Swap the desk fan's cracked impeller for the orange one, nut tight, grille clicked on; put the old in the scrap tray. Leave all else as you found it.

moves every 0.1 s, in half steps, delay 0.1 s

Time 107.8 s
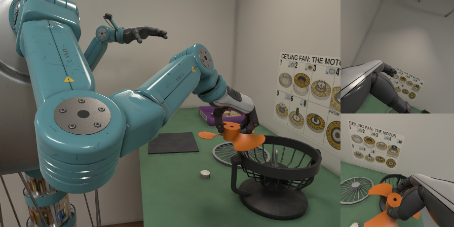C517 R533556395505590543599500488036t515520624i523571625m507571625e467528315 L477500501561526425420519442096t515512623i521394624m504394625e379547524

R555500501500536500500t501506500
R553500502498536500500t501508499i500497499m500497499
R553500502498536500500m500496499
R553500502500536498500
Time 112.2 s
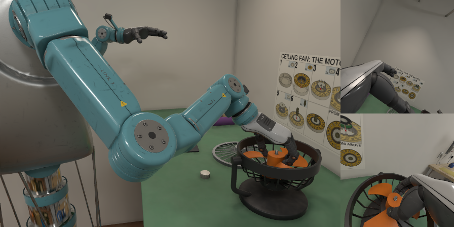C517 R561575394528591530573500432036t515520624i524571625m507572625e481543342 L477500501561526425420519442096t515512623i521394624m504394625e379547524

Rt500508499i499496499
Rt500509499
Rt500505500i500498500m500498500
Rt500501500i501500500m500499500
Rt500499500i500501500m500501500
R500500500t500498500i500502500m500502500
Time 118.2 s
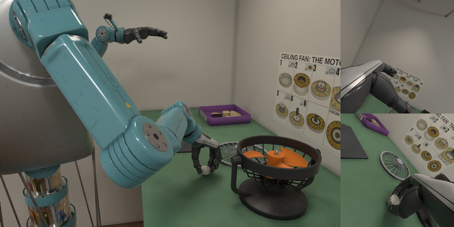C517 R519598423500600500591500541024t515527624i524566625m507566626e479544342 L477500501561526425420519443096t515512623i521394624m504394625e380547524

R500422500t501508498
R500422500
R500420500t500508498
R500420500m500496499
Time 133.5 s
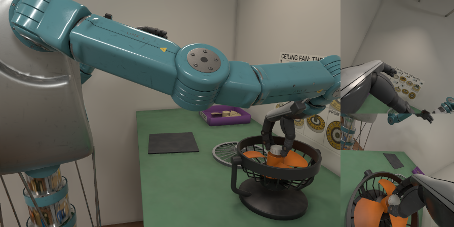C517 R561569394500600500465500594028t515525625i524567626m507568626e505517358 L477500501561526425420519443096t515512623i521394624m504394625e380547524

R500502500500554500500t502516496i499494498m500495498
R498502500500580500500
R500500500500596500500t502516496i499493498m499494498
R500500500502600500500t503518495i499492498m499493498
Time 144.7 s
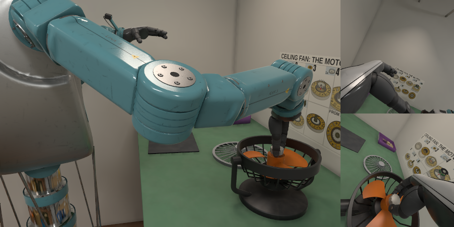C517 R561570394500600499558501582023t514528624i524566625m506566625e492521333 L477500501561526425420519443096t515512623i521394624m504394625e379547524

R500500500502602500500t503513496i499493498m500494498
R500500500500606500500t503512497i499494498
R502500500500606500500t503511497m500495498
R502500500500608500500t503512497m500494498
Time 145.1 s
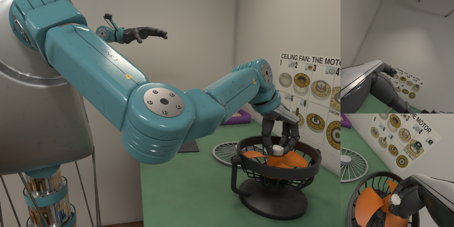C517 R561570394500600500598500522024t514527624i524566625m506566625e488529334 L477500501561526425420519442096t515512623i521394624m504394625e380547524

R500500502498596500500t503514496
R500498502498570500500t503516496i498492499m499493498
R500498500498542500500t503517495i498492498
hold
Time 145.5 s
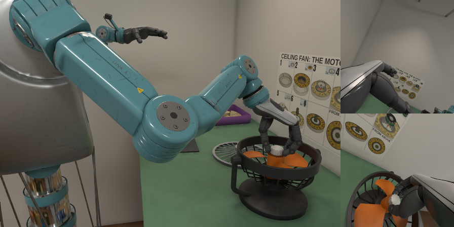C517 R561570394501600501593500463024t515527624i524566625m506566625e490537348 L477500501561526425420519442096t515512623i521394624m504394625e380547524

Rt503516496m500494498
Rt502515496i499493498
hold
Rt502514496m500495498
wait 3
Rt501508498i499496499m500497499
R502498500500492500500t500501500i500499500m500499500
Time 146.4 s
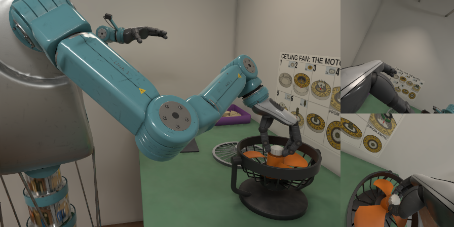C517 R561570394500600500591500460024t515527624i524566625m506566625e491538350 L477500501561526425420519442096t515512623i521394624m504394625e380547524

R502498500500466500500t500499500i500501500m500501500
R500498500500438500500t500499500i500502500m500502500
R500500498500414500500t500499500i500503500m500503500
R500500498500400502500t500498500i500503500m500503500
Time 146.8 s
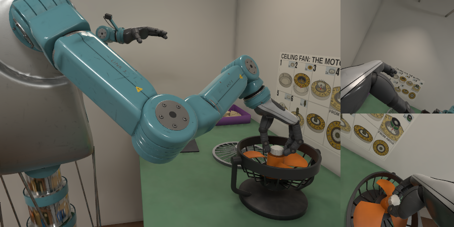C517 R561570394500600500598500482028t516524624i524567625m506567625e489536344 L477500501561526425420519443096t515512623i521394624m504394625e380547524

R498500500500394502500
R498500500502396500500i500502500m500502500
R500500500502398500500t500499500
R502498498502402502500m501501500
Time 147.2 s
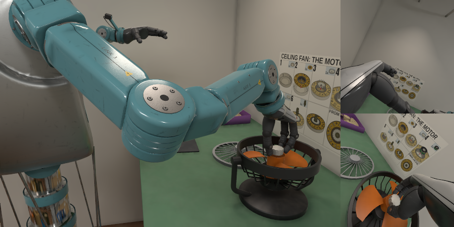C517 R561570394500600499585501553032t515523624i524570625m506570625e488527332 L477500501561526425420519443096t515512623i521394624m504394625e380547524

R502498500502402502500i500501500m501501500
R500500500502400502500
R500500502500398500500
R500500502500396500500
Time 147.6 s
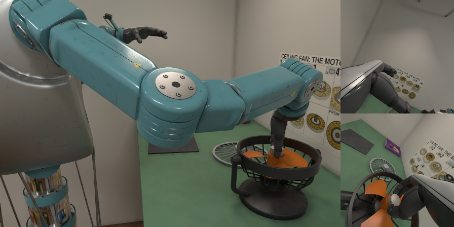C517 R561570394499600500530501596034t515522624i524572625m507571625e494524338 L477500501561526425420519442096t515512623i521394624m504394625e380547524

R500500502500414500500
R498498502500440500500
R498500498498468500500
R500500498498488500500
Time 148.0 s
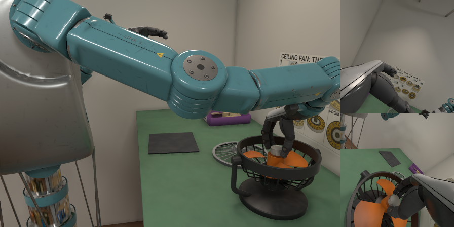C517 R561570394500600501470499595034t515522624i524572625m507572625e504519356 L477500501561526425420519442096t515512623i521394624m504394625e380547524

hold
hold
hold
hold
Rt500504500i500496500m500496500
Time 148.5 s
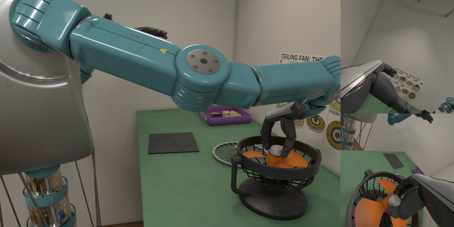C517 R561570394500600500465500594034t515522624i524572625m507572625e505518358 L477500501561526425420519442096t515512623i521394624m504394625e380547524

Rt500505500i500495500m500495500
R500500500500502500500t500505500i500495500
R500500500500508500500t500506498m500498499
R500500500500534498500t501519494i499492498m499492497e480516449
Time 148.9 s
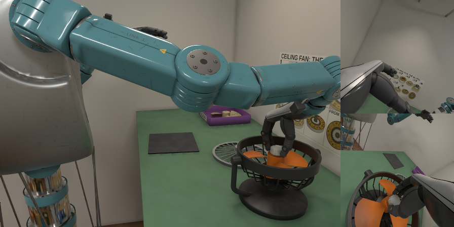C517 R561570394500600500466500594027t515526625i524567625m507568625e505518358 L477500501561526425420519442096t515512623i521394624m504394625e380547524

R500500500500562498500t503530488i498486495m499486494
R500500498500586500500t502525491i498488496m499488495
R500500500502598500500t503524493m500488496
R500498500502600500500t503525491i498487496m500487495
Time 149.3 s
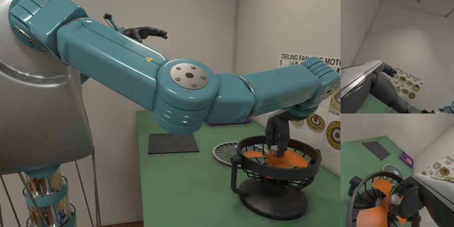C517 R561570394500600499514501599023t515529623i524566625m506567624e498522344 L477500501561526425420519443096t515512623i521394624m504394625e379547524

R500498500502598500500t503523493i498489497m500489496e460502442
R500500502502598500500t503520494i499490498m500490497e465524473
R500498500502600498500t503517495i499492498m500491497
R500500500500602500500t503515496i499493498m500493498e484540517
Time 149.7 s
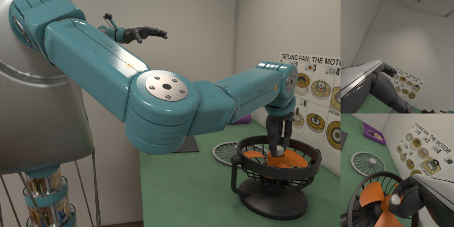C517 R561570394500600500575501566024t514528624i524566625m506567625e489524332 L477500501561526425420519443096t515512623i521394624m504394625e379547524

R502500500500604500500t503512497i498494498m500493498
R502500500500608500500t502511497
R502500500500608500500t502512497
R500498500498588500500t501514497e519526570
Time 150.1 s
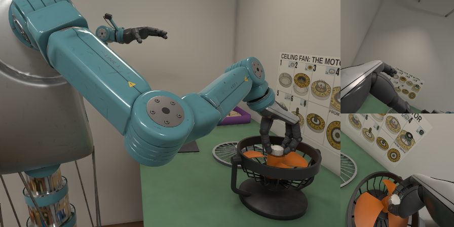C517 R561570394500600501600500497024t515527624i523567625m507567625e488533339 L477500501561526425420519442096t515512623i521394624m504394625e379547524

R500498498498560500500t502515496i499493498m499493497
R500498498498534500500
hold
Rm500493498
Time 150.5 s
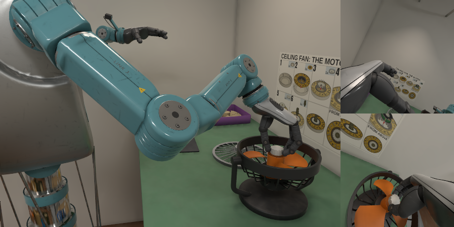C517 R561570394500600500591500459024t516528624i524566625m506567625e491537350 L477500501561526425420519442096t515512623i521394624m504394625e380547524

hold
Rt501514496i499494498m500494498
R500498498500498500500t500506499i500497500m500497499
R502498498500496500500t500499500i500501500m500500499
R502498498500474500500t500499500m500501500
R500500498500446500500t500499500i500502500m500502500
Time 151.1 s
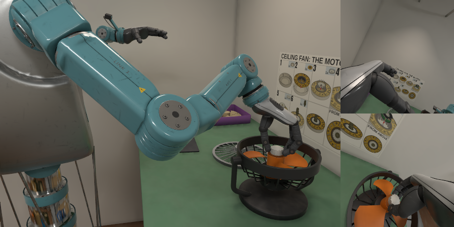C517 R561570394500600500592500460026t516526624i524567625m506567625e491537350 L477500501561526425420519443096t515512623i521394624m504394625e380547524

R500502498500420500500t500499500i500503500m500503500e486466427
R500502500500404500500t499498500i500503500m500503500
R498500502500396500500
R498500502502394502500
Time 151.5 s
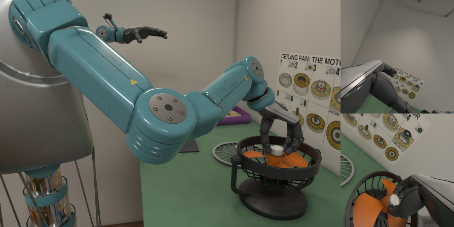C517 R561570394500600499599500511031t516524625i524570625m506570625e488531337 L477499501561526425420519443096t515512623i521394624m504394625e379547524

R498500500502396502500t500499500
R500498500502400500500t500499500m500501500
R502498500502402500500i500501500
R502500500502400502500
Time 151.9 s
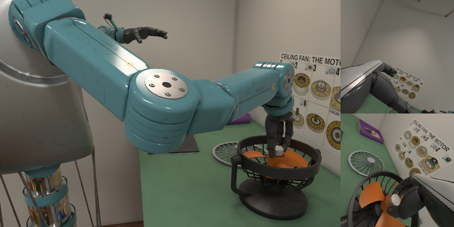C517 R561570394500600499566501576034t516523625i524571625m506571625e490523332 L477500501561526425420519442096t515512623i521394624m504394625e379547524

R502500500502398502500
R500502502500396500500
R498500502500408498500
R498498502500432500500t499500500
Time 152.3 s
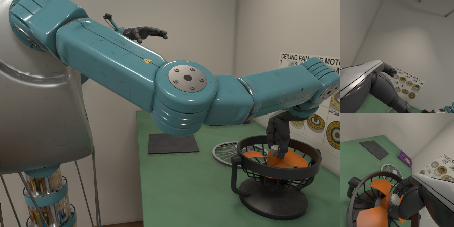C517 R561570394500600500498500600035t516522625i524572625m506572625e499522346 L477500501561526425420519442096t515512623i521394624m504394625e379547524

R500498500498458500500
R500500500
hold
hold
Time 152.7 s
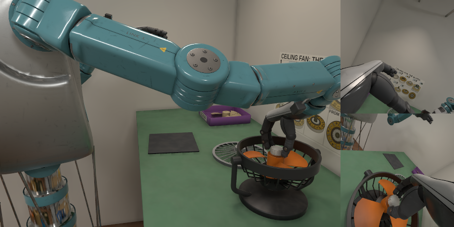C517 R561569394500600501464499593035t515522625i524572625m506572625e505517358 L477500501561526425420519442096t515512623i521394624m504394625e379547524

R500500500500500500500
R500500500
hold
Rt500506500i500495500m500496500
hold
R500500500500502500500i500495500m500496500
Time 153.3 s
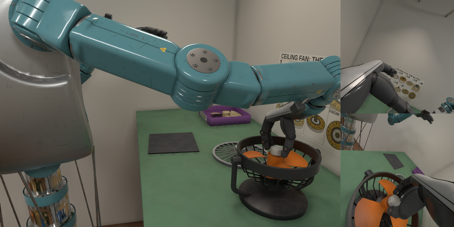C517 R561570394500600500464500593033t515523625i524571625m506571625e505517358 L477500501561526425420519443096t515512623i521394624m504394625e379547524

R500500500500504500500t500503499i500499500m501500500
R500500500500518500500t501511497i499496499m500497499e491508471
R502502500500544500500t502520494i499493498m500493497
R500502498500572500500t503522493i499491497m499491497
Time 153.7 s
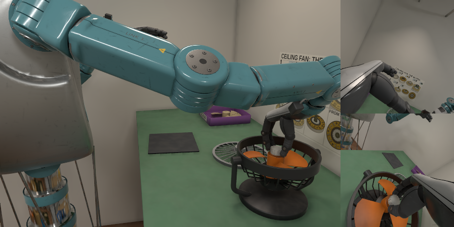C517 R561570394500600500470500595026t515527624i524567625m507568625e504518356 L477500501561526425420519442096t515512623i521394624m504394625e379547524

R500500500500592500500t502522493i499489497m500491497
R500500500500600500500t502520494
R500498500502600500500m500491497
R498500502502596500500t502519494i498490497e464504451
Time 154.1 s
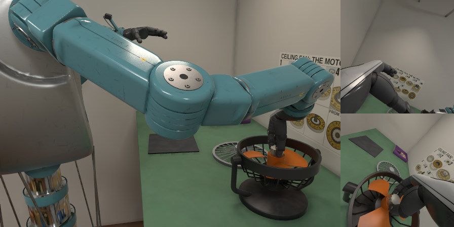C517 R561570394500600499530501595023t515529624i525567625m507567624e494522337 L477500501561526425420519443096t515512623i521394624m504394625e379547524

R500500502502596500500t502518495i498491498m499492498e472518476
R500500502502598500500t502516495i498492498m500493498
R502500500500600500500m500493498
R502500500500604500500t502515496
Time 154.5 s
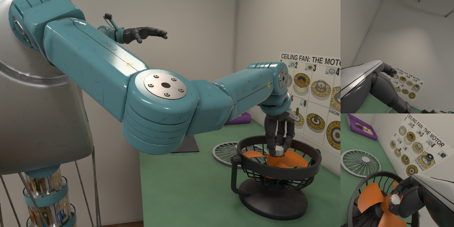C517 R561570394500600500584501554024t515529624i524567625m506567625e489525331 L477500501561526425420519443096t515512623i521394624m504394625e380547524

R502500500500606500500t502514496i499492498m500494498
R502498500500602498500i499493498
R502498500498580498500t501514496
R502498500498554500500
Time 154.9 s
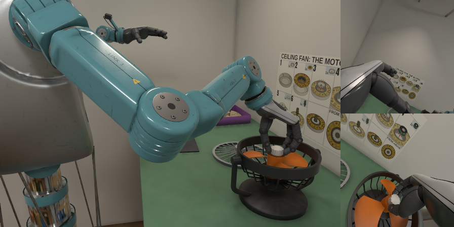C517 R561570394500600501598500483024t515528624i524567625m507567625e490533342 L477500501561526425420519442096t515512623i521394624m504394625e380547524

R502498498498526500500t501513496m499495498
R502498498500508500500
R500498498500502500500t502514496
Rt502516496i498493498m500494498
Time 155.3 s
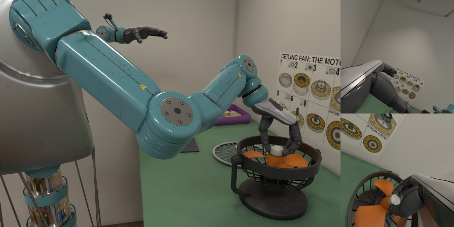C517 R561570394500600500591500459024t515528624i524566625m506567625e491536349 L477500501561526425420519442096t515512623i521394624m504394625e380547524

Rt502518495i498492498m500493498
Rt501514496i499494498m500495498
R502498498500498500500t500504499i500498499m500498499
R502498498500490500500t500499500i501500500m500501500
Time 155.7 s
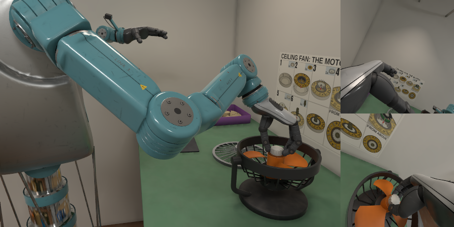C517 R561570394500600500591500459024t515528624i524567625m506567625e491536349 L477500501561526425420519442096t515512623i521394624m504394625e380547524

R502498498500466500500t500499500i500501500m500502500
R500500498500438500500t500499500i500502500m500503500
R500500498500414502500t499498500i500503500m500503500
R498502500500400502500
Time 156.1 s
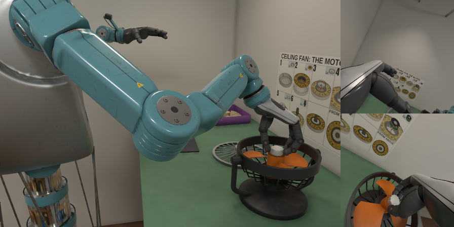C517 R561569394500600500598500481028t516525624i524568625m506569625e490534343 L477500501561526425420519443096t515512623i521394624m504394625e380547524

R498500500500396500500
R498500500502396500500t500498500i500501500
R500500500502402500500m500501500
R502500500502406500500i499501500
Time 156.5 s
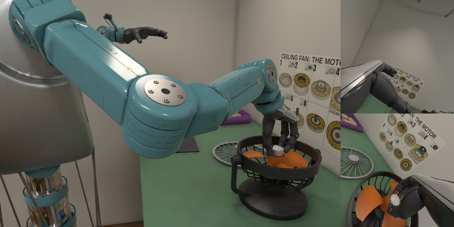C517 R561570394500600499586501551032t515523624i524570625m506571625e489525331 L477500501561526425420519443096t515512623i521394624m504394625e380547524

R502500500502406502500m500501501
R502500500500402502500
R500500502500398500500
R500500502500396500500
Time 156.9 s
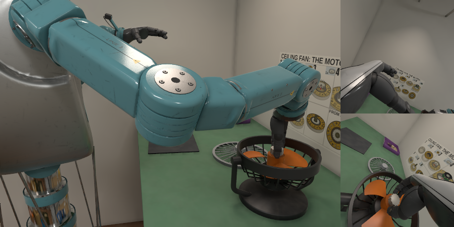C517 R561570394500600499533501594034t515522624i524571625m506572625e494523337 L477500501561526425420519442096t515512623i521394624m504394625e380547524

R498500502500408500500
R498498502500434500500
R500498500500462500500
R500500498
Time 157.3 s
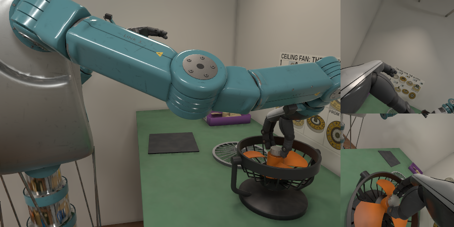C517 R561570394500600501471499596035t515522624i524571625m506572626e504519355 L477500501561526425420519442096t515512623i521394624m504394625e380547524

hold
R500502498498500498500
hold
hold
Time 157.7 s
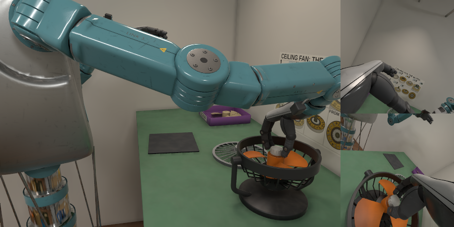C517 R561570394500600501464500593035t515522624i524571625m506572626e505517358 L477500501561526425420519443096t515512623i521394624m504394625e380547524

hold
Rt500505500i500496501m500494500
hold
R500500500500502500500t500505500i500495500m500495500
R500500500500510500500t500504499i500498499m500497499
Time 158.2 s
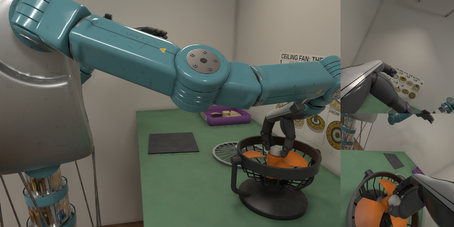C517 R561570394500600500464500593028t515525624i524569626m506568626e505517357 L477500501561526425420519442096t515512623i521394624m504394625e380547524

R502500500500534500500t501514496i499494498m500493497
R502502500500562500500t502522493i499491497m500489495
R500500498500586500500t502519494m500490496e450522403
R500500498500598500500t502520494i499490497m500489496
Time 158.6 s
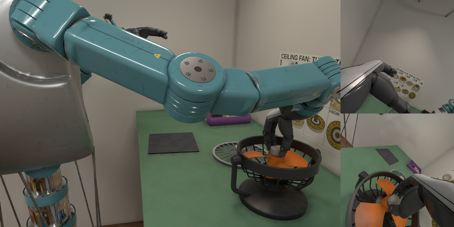C517 R561570394500600499488501599024t515528624i524567625m506567625e501521349 L477500501561526425420519443096t515512623i521394624m504394625e380547524

R500500500502600500500t502519494
R498500500502598500500t502518495e461506444
R498500500502598500500i498491498m499490497e463528473
R500500500502600500500t503516495i498492498
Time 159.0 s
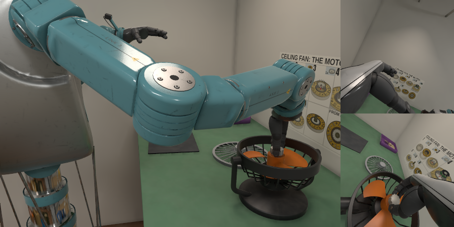C517 R561570394500600499555501583023t514528624i524566625m507567625e491523333 L477500501561526425420519443096t515512623i521394624m504394625e379547524

R500500500500602500500t503515496i498493499m499491497e484540517
R502500500500604500500t503514496m500492497
R502500500500606500500t502513497i499493498
R502500498498606498500t502512497i499494498m500493497
